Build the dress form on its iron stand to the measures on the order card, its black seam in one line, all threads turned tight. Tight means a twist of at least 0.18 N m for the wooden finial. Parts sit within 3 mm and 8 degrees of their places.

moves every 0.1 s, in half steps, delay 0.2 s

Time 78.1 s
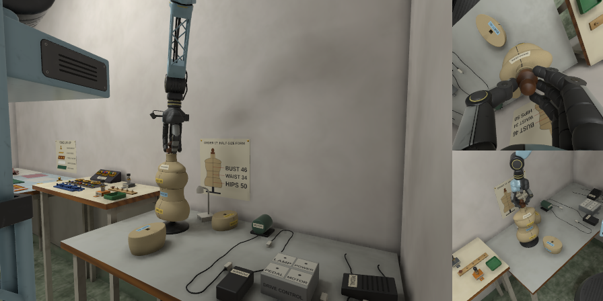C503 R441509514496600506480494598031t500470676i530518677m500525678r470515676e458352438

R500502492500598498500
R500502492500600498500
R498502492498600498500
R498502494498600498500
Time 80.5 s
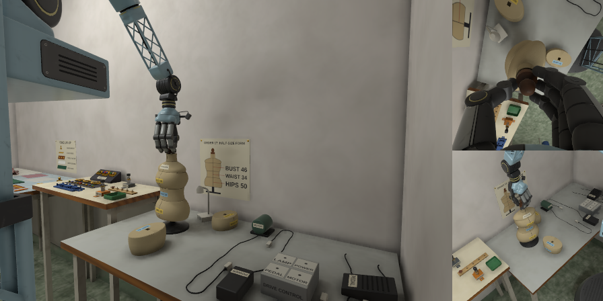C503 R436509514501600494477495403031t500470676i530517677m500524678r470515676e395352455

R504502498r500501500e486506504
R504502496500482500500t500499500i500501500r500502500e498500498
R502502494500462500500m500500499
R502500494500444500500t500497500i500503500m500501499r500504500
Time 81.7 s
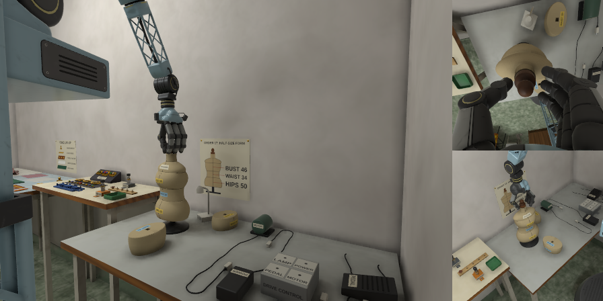C503 R437509512504600498577495437055t500458676i530535678m500537678r470535678e407347451

R508500500500398504500e570496484
R508500502500396502500e570500484
R508500504500396502500t500502500i500498500m500498500r500499500
R506500504498398504500t500501500i500499500m500499500r500499500
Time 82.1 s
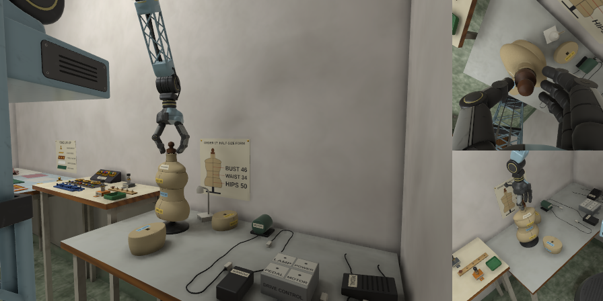C503 R439509511503600501600497509053t500460676i530536678m500537678r470536678e422345447

R504500506498398504500t500504500i500498500m500498500r500498500
R504500508498396502500t500501500r500499500
R502500508498396502500t500502500
R500500508498396502500t500507498i500496499m500496499r500497499
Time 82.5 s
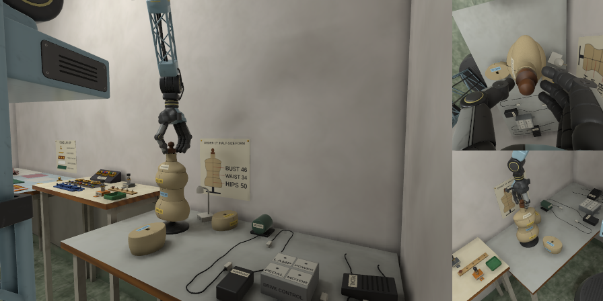C503 R441509513501600502557498582050t500463676i530535678m500535678r470535678e439348444

R500500508500400502500t500502500i500499500m500499500r500499500
R498500508500410500500t500505499i500497500m500497500r500497500e552518492
R496500506500424500500t500498501i500501501m500500501r500500501
R498500504500442500500
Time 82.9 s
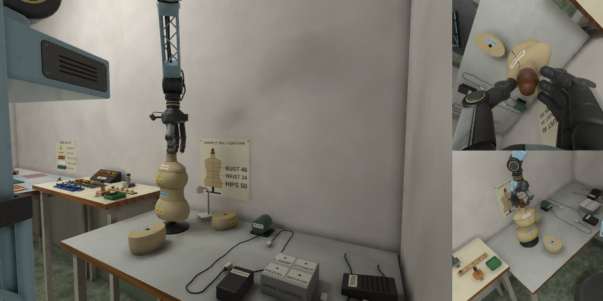C503 R441509514500600501494499600044t500466675i530533678m500533678r470534677e448350442

R498500502500460500500m500501500
R498500500500480500500i500501500
hold
R500500500500500500500
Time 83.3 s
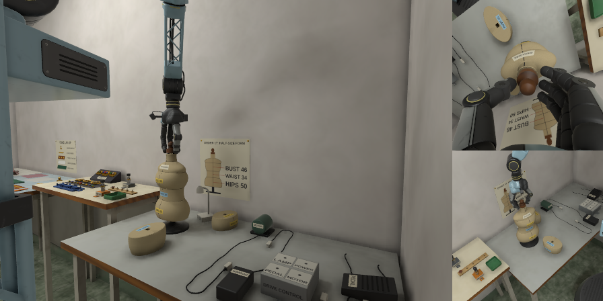C503 R440509515500600500449500586045t500465676i530533678m500533678r470534678e455353441

hold
R500498500
R502492498
R502488496t500502500i500498500m500498500r500498500
R502490496t500506500i500494500m500494500r500494500
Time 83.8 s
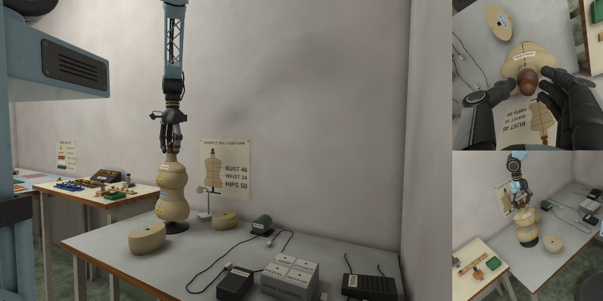C503 R440509515500600500448500585045t500465676i530534678m500533678r470534678e455353441

Rt500509500i500491500m500491500r500491500
Rt500511500i500489500m500494500r500489500
Rt500501499i500500499m500499499r500500499
Rt500503498i500501499m500497498r500502499
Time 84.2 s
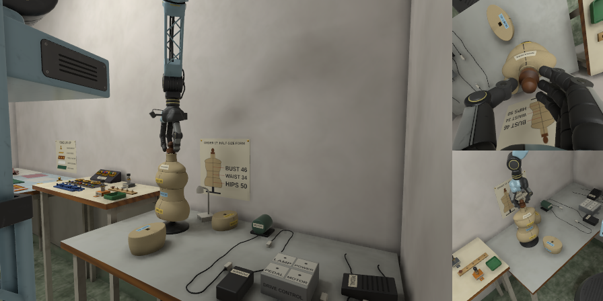C503 R441507515500600500448500585037t500469676i530529678m500530679r470528678e456352440

R500500500500502500500t500504497m500495498r500502499
R500500500500514500500t500502499m500496499r500501500
R502500498500530500500t500505499i500497500m500493499r500497500
R502498496500548500500
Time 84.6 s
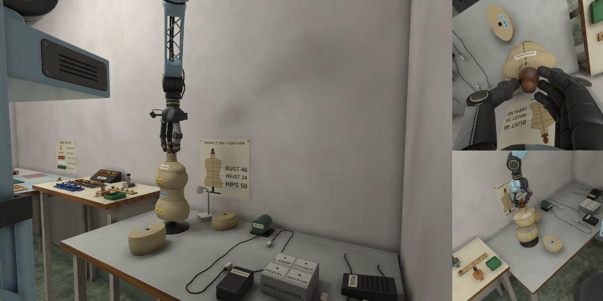C503 R441508515500600500448500586034t500472675i530526678m500530678r470526677e455352440

R500498494500564500500t500506499
R500500492498582500500t500507498i500497499r500498499
R500500490498596500500t500508498m500493498r500498499
R498500492500602498500t500509497i500496498m500492498r500498499e448484508
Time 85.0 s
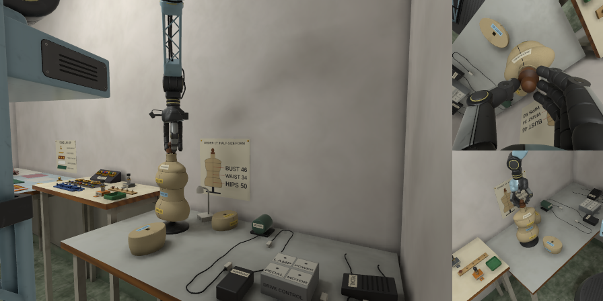C503 R441507514500600500480500598033t500473675i530525678m500529678r470524677e451350441

R496500492500604498500
R496500492500606498500t500510497i500496499m500491498r500498500
R494500494500606498500
R494500496500606498500
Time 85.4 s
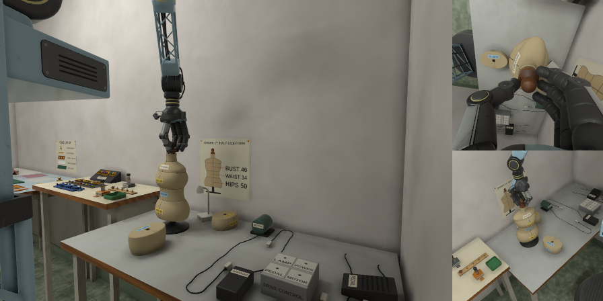C503 R440508512500600500551500586032t500473675i530524677m500529678r470522676e440347443

R494500498500606498500
R494500500500606498500e446496512
R494500500500606498500
R496500502500606498500
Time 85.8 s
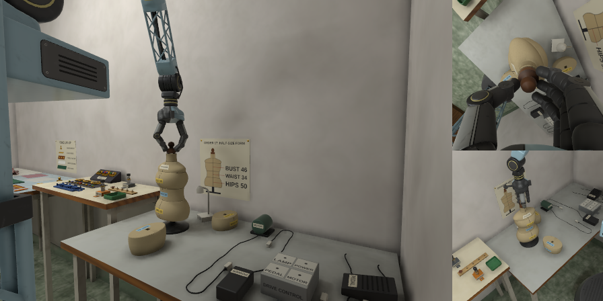C503 R438508511500600500599500515032t500473675i530524677m500528678r470521676e424345446

R496500504500606498500
R496500504500606498500
R498500506500606498500
R500500506500604498500
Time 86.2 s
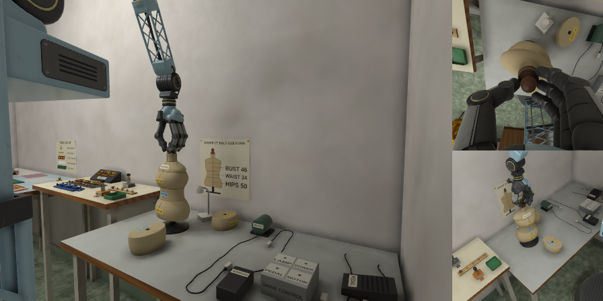C503 R436508512500600500580500440032t500473675i530524677m500528678r470520676e412345449

R502502506498602498500e448514514
R504500506498590498500
R504500504500574498500
R504502502500556498500
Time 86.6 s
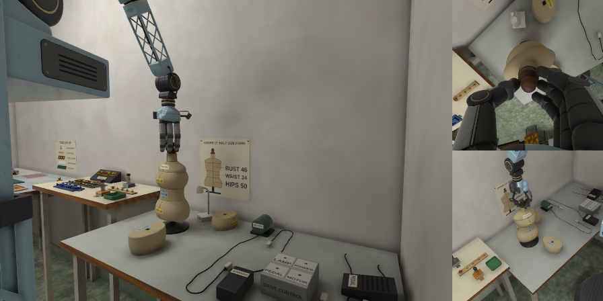C503 R436508513500600500525500403032t500473675i530524677m500528678r470520676e403347451

R504502500498538500500
R504500498498520500500
R506500496
hold
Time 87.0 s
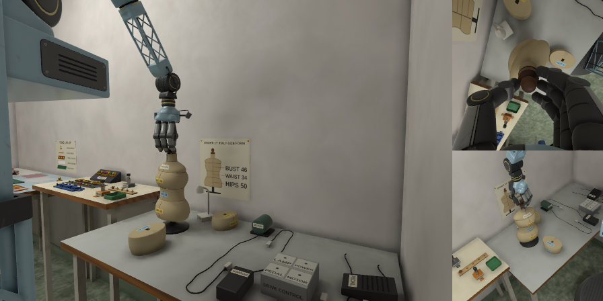C503 R436508515499600500479500402032t500473675i530524677m500528678r470520676e396350453

hold
R504502498500500500500t500507498i500497499m500493498
R504500496500502500500t500502500i500499500m500498500
R504500496498504500500t500499500i500501500m500501500
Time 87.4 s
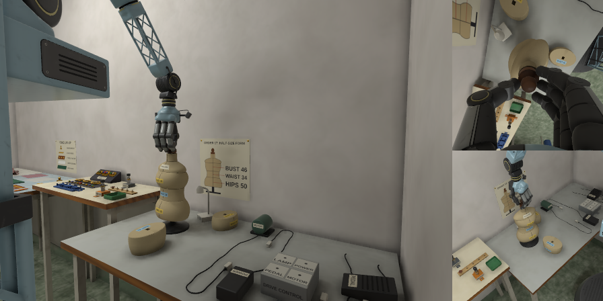C503 R436508515500600500477500403032t500473675i530524677m500528678r470520676e396350453

R502502496498500500500r500501500
R502502496498482500500i500501500m500501500r500502500
R502502492500460500500t500500499i500502500
R500502492500442500500t500498500i500504500m500503500r500504500
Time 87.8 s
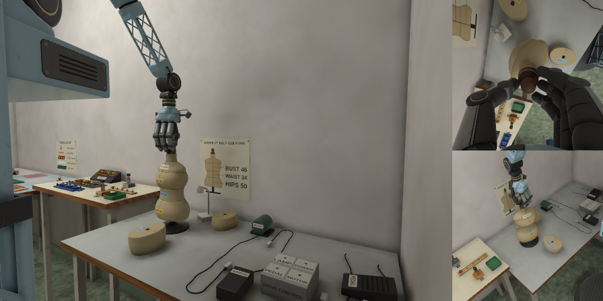C503 R436507515500600500475500403036t500471676i530525677m500530679r470521676e396350453

R500502492498428500500t500494499i500508500m500506499r500510500
R500502490498414500500t500491500i500509500m500507499r500512501
R502502490500406502500t500491500m500504500r500510502
R504500492500404502500t500496500i500504500r500506501e560488486
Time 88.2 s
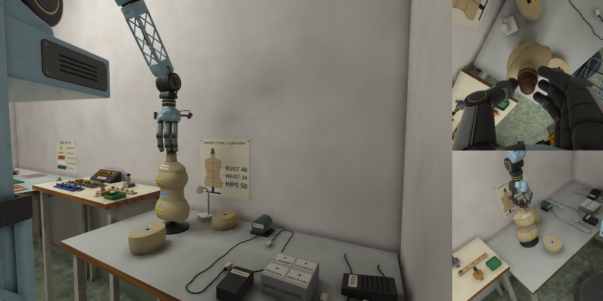C503 R436508513500600500514500401042t500467676i530529678m500533679r470526677e401348451

R506498494500404502500e560490486
R506498496500404502500
R506500494500404502500r500501500
R508502496500404502500
